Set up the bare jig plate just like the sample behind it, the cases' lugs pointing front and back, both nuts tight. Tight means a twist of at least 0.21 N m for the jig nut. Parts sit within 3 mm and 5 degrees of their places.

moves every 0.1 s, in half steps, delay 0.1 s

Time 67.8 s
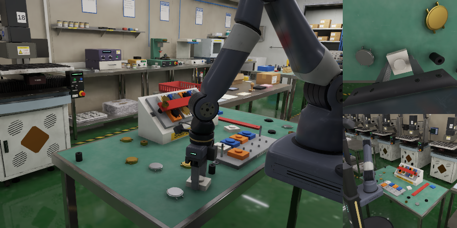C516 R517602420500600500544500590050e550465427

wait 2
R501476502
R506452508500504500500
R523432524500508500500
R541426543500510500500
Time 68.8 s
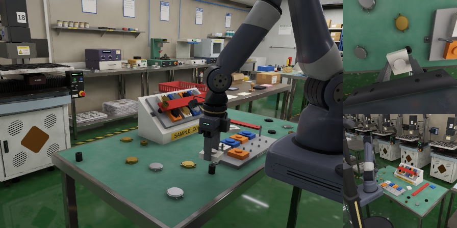C516 R529584434499600500552501586050e570450436

R581492589502512499500
R583496590502512499500
R585502592502512499500
R583506592502512499500
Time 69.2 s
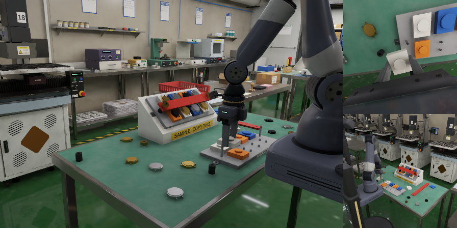C516 R549582456499600499560501580050e584445447

R580512589502510499500
R577520584500510500500
R562532566500510498500
R541542545502508499500
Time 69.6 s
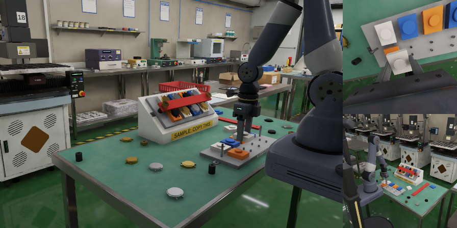C516 R563584472499600499566501575050e587446456

R519542525
R506532510
R501518502
R500506500
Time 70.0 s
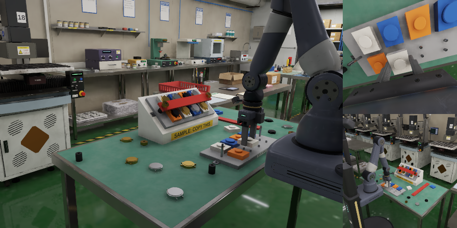C516 R569592479500600500568500573050e582451466

hold
hold
hold
R502508499
R502518499
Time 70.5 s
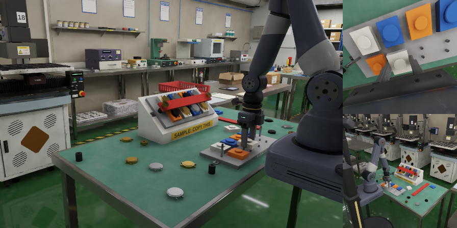C516 R568593479500600500568500573050e580452468

R500520500
R500518500
R500514500
R500512500
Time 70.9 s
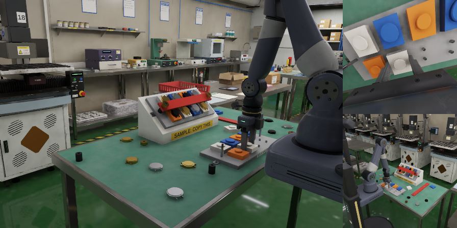C516 R569598478500600500568500573050e576455472

hold
hold
R502500500
hold
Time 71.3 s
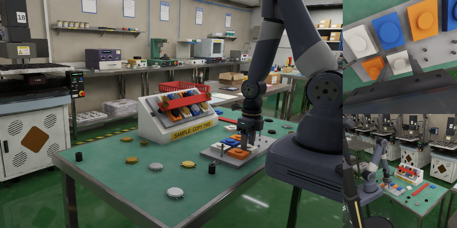C516 R568599478500600500568500573050e576455472

hold
hold
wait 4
R502500500500500500510
R500500500500500500508
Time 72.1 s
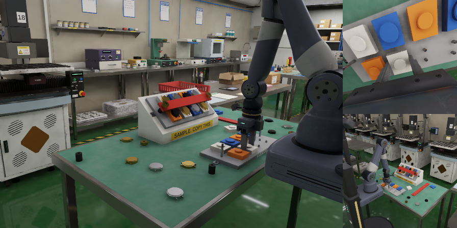C516 R569599478500600500568500573054e576455472

hold
R500488500
R502470500
R502452509
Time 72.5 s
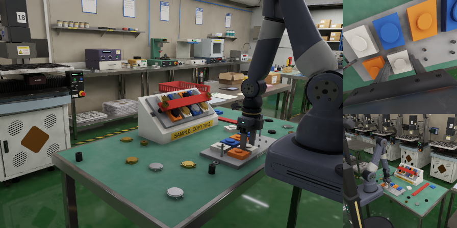C516 R568596478500600500568500573058e578453469

R501438521503502503519
R502444550505504505500
R504462585506504508500
R504482612507504506500
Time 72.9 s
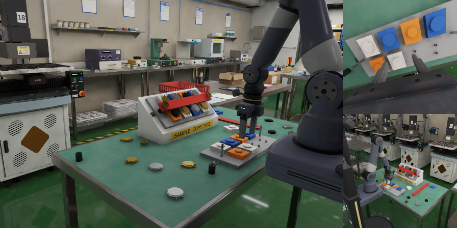C516 R569585489496600503570500571076e591447464

R505492625507502506500
R506498629509502506500
R507500627509504506500
R504500630508504508500
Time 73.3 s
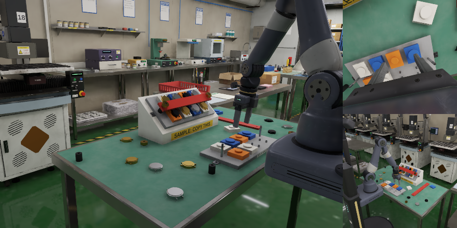C516 R569584513492599508571500570077e593449472

R504500630508504508500
R505500627509504506500
R505498625509504506500
R503498626511504507500
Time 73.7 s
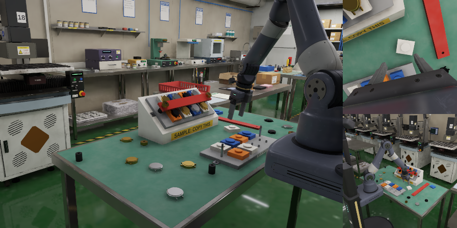C516 R570584541487598514573500568077e595456485

R500498628511504507500
R499500625509504506500
R496500629508504508500
R492498628508504508500
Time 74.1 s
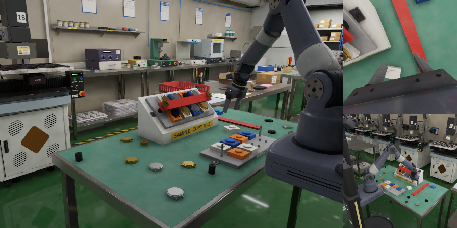C516 R570584568482596520575500566077e596465497

R491498625511504507500
R487498624511504507500
R484498626510504509500
R485498624508504508500
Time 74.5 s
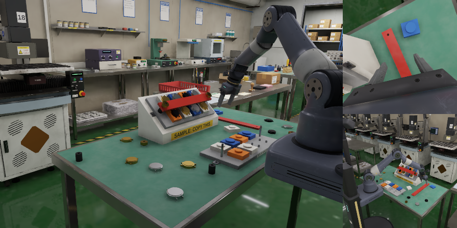C516 R567584596478594526577500564077e596479510

R484502620509504506500
R485512595509504504500
R489528561507502504500
R495532530
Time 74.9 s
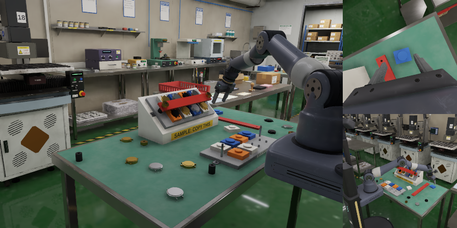C516 R564586619475591532578500562077e596500521

R498530510
R500520502
R500510500502500500500
R500504498
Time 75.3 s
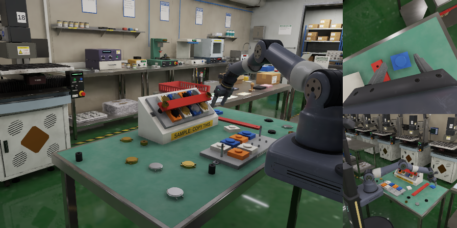C516 R564591622474591533579500562077e595509524

hold
hold
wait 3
R499496496
hold
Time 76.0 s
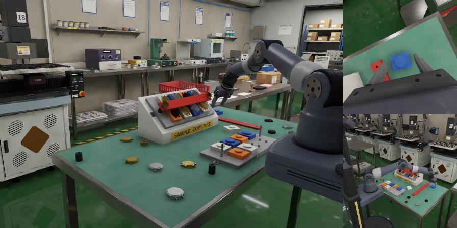C516 R564592621474591533579500562077e595509524

hold
hold
R499516496
R499536496
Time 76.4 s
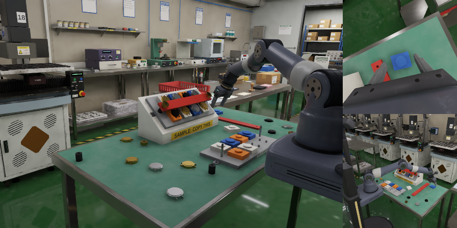C516 R563592621474591533579500562077e595508524

R499544498
R500536500
R500520498
R500504498
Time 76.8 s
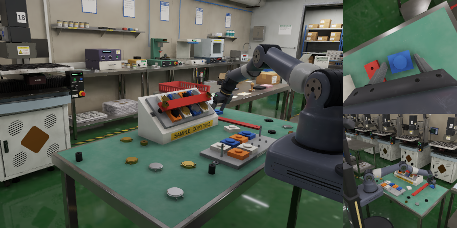C516 R563601621474591533578500562077e595514525

hold
R500498498500500500472
hold
hold
hold
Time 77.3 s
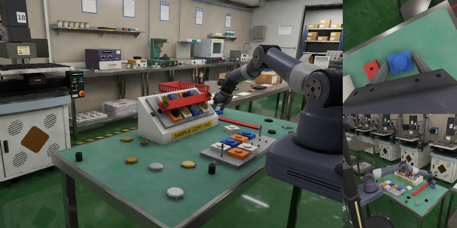C516 R563601621474591533579500562068e595514525

hold
hold
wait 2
R501474494500506500500
R504450484500512500500
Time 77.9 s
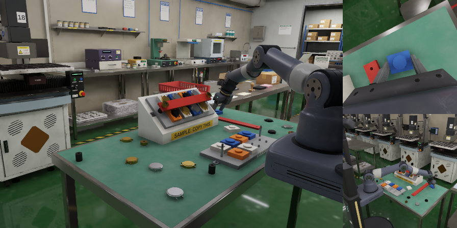C516 R563601621474591533579500562060e595512525

R506436456502520500500
R510442424500528500500
R512450398500534500500
R516466382498536500500
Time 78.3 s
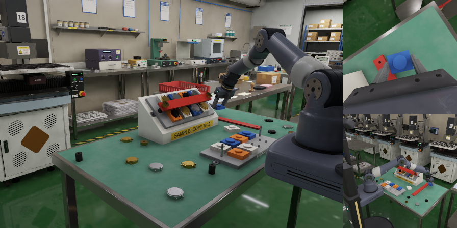C516 R564590613479590537587500550060e594494519

R516478372498538500500
R518486373498538500500
R519492371500538500500
R519498371500538500500
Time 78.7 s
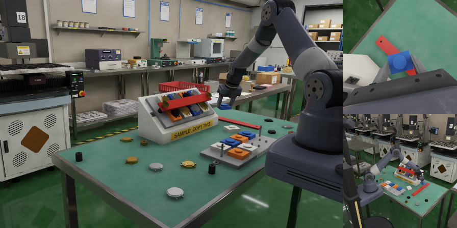C516 R568584587489590541597500524060e592472504

R517500368498540500500
R517500370498540500500
R519500371500538500500
R519500371500538500500
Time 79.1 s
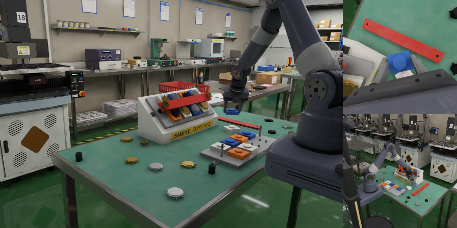C516 R572584559501590543600501495060e590460490

R517500370498540500500
R516502372499540498500
R519502371500538498500
R519502369500538500500
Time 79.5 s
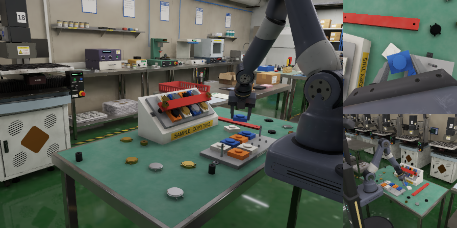C516 R575584531513591540595501467060e587453477

R519502369498540500500
R516506372498538500500
R514516390500534500500
R512526416500528500500
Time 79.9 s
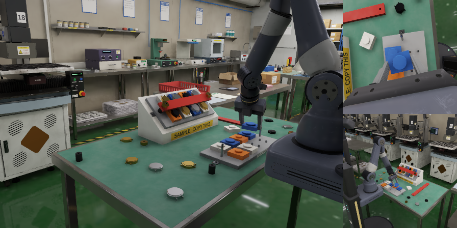C516 R579584503524590535582501442060e583450465

R507532452498518500500
R502532484
R500524498
R500512502
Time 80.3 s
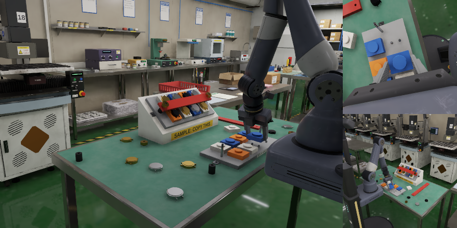C516 R581590491529590531573501432060e574453465

hold
hold
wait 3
R501500502
hold
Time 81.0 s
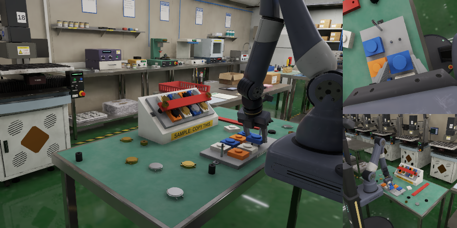C516 R580592491529591531573500432060e573455466

R502500500
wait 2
R502506500
R502514499
R500516498
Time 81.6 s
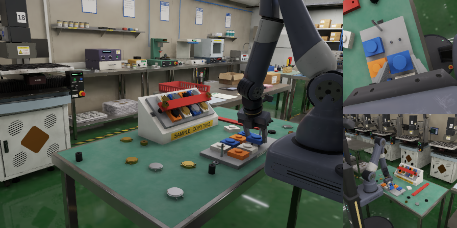C516 R581593491529591531573500432060e571456468

R500516500
R500516500
R502512500
R502506500
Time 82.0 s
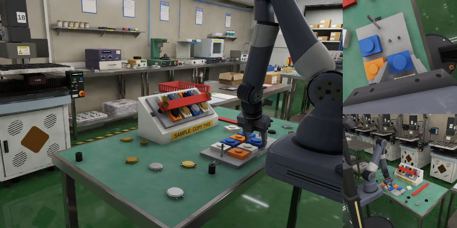C516 R581597491529591531573500432060e568459470

hold
hold
R502500500500500500500
hold
hold
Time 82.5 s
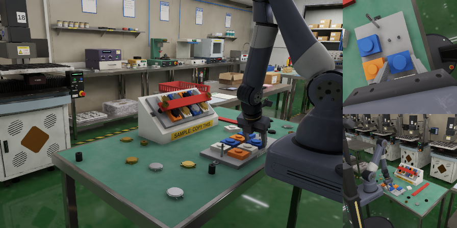C516 R581597491529591531573500432060e568459471

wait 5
R502500500500500500510
R502500500500500500504
R500494500
R500478502
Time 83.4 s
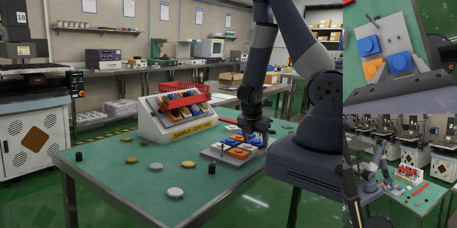C516 R581597491529591530573500432067e568459471

R501458502500502500500
R502440511497508503500
R497432528492516508500
R489444561487522513500
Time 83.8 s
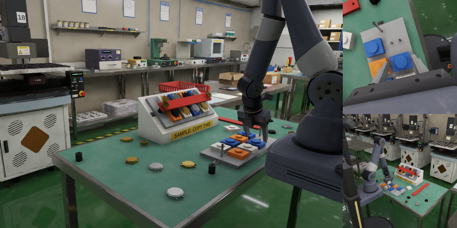C516 R580589492529591529571500430064e577452465

R484464591486524517503
R482482611488524518500
R480494619487526520500
R477502620487526520500
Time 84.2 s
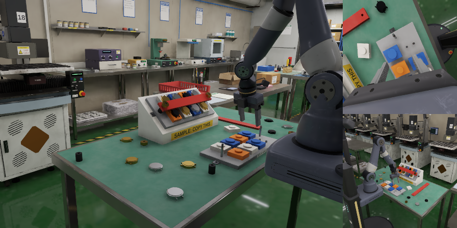C516 R577580513520597514556500417067e590450472

R479504622489526520500
R479510614491524520500
R482520603493524519500
R487538571496520518500
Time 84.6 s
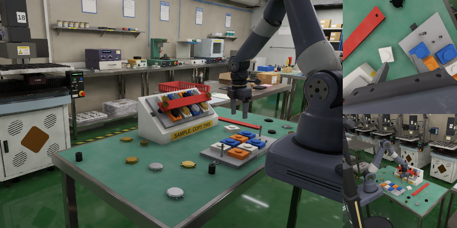C516 R572581536509600503541500409067e590457485

R493550537497514512500
R497544514499506506500
R498530501501502502500
R501514496
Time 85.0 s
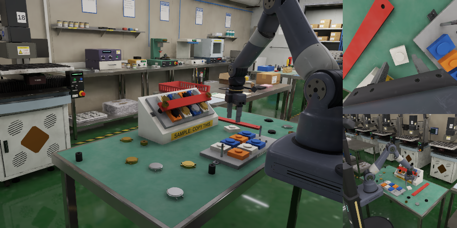C516 R570591547500600499531499405067e590466497

R500506498
hold
R500500498
hold
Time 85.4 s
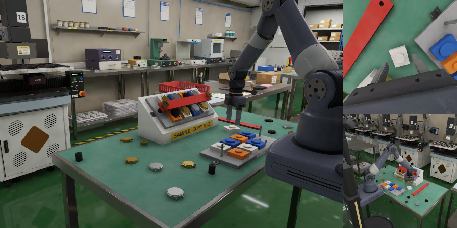C516 R570593546500600500530500405067e590467497

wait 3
R500498498
hold
hold
R500502498
R500518498
R500536498
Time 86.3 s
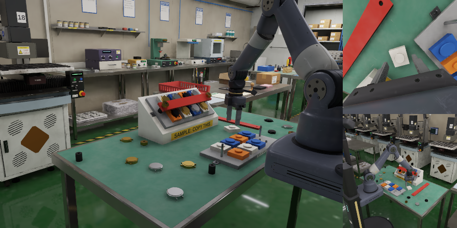C516 R570593546500600500530500405067e589467497

R500542500
R500538500
R500522500
hold
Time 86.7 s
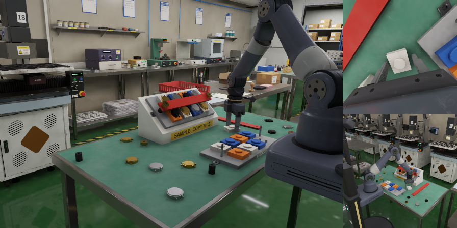C516 R570602546500600500530500405067e588471501

hold
R502498499500500500471
hold
hold
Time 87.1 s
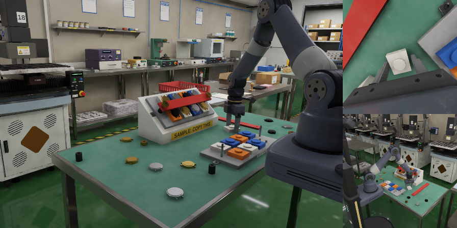C516 R570602546500600500530500405057e588472502

R500500500
hold
hold
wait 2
R500476498500506500500
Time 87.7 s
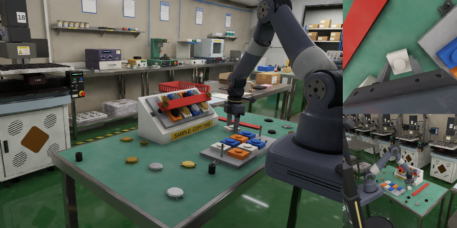C516 R570602546500600500530500405050e588472502

R504450493500516500500
R512426476500532500500
R523418454500546500500
R536428426500556500500
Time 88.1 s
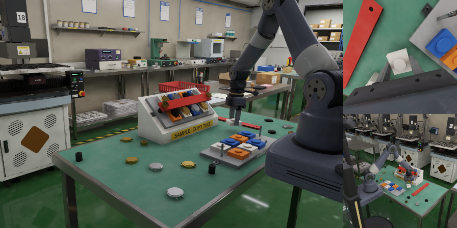C516 R572588541500600500509500400050e591462492

R548452404500560500500
R554478396498558500500
R555492390498558500500
R555504390498560500500
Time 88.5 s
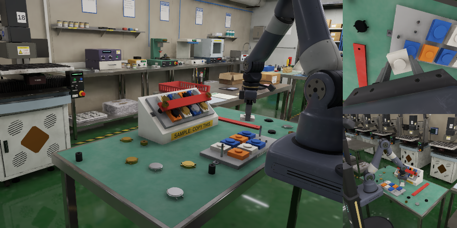C516 R583582520500600500465500406050e599451477

R550516401500556500500
R535534430500546500500
R521546456498536500500
R511544480498520500500
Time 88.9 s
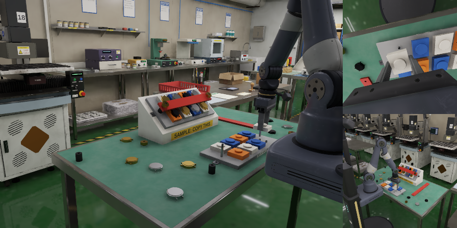C516 R591587504499600501436500423050e601449473

R503532495500508500500
R500518500
R500508500
hold
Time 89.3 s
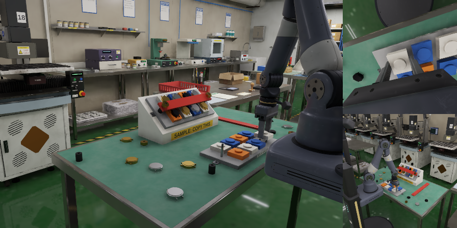C516 R592593503500600500431500427050e599453481

hold
R502506500
R502514500
R502518500
R502518500
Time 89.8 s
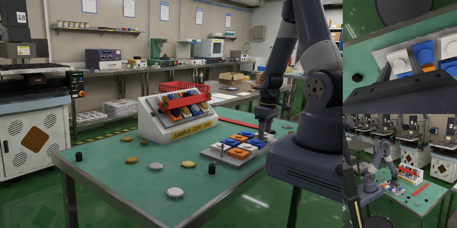C516 R592595503500600500431500427050e599454483

R500516500
R500512500
hold
hold
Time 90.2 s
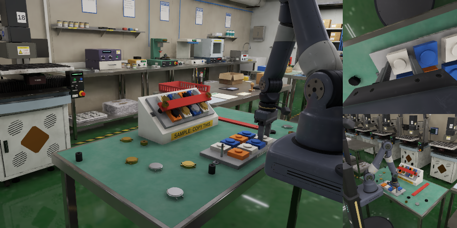C516 R592598503500600500431500427050e598456487

R500502498500500500510
R500502498500500500508
hold
hold
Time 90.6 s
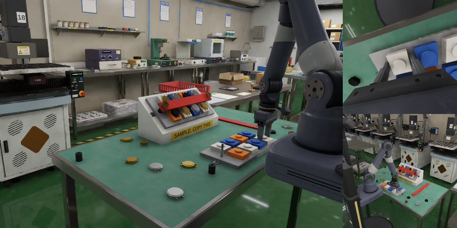C516 R592599503500600500431500427058e598456487

R502496500
R502480500
R500458500500498500500
R493434496502492500500
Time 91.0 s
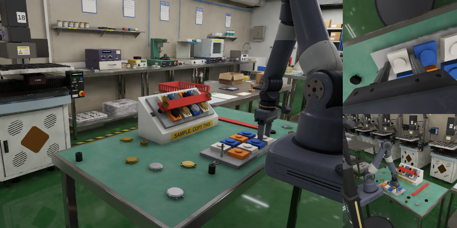C516 R592596503500600500431500427058e598455485

R479422493501488502500
R451424488500482502500
R422436483500478500500
R396458479500478500500
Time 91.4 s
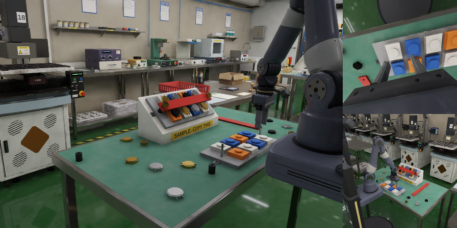C516 R582578501499600501441500419058e600445463

R384482476500478502500
R378494475499476504500
R377500475499476504500
R375502474501478504500
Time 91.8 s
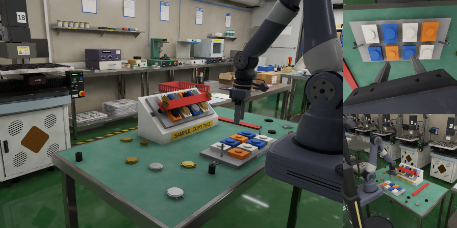C516 R560576496498600501454500411058e593445460

R375502474501478502500
R377500475500476502500
R375500474499476504500
R375502474499476504500
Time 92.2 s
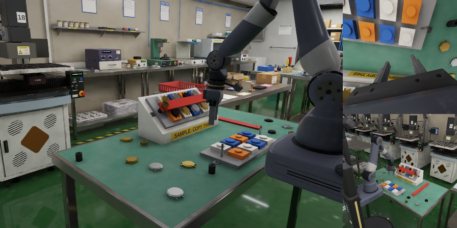C516 R533576490497600501470501405058e580449460

R374502476499476504500
R373502482499476504500
R373500490499476504500
R376500503499476504500
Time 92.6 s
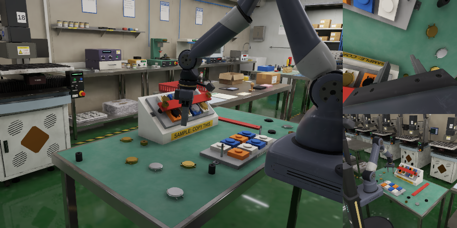C516 R506576485495600500488500401058e566456460

R377500516499476504500
R380502529501478504500
R381502542501478504500
R389502554500476502500
